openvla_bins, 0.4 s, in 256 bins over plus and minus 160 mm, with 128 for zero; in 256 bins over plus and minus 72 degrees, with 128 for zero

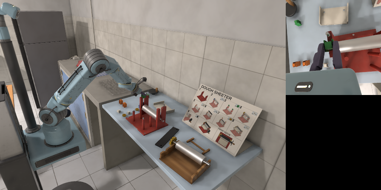R 6 -6 1313, 63 40 67, 56 36 -74, 21. Base. Camera 752, 1 -90 -44

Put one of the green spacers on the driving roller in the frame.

127 159 145 127 128 128 0 128 128 128
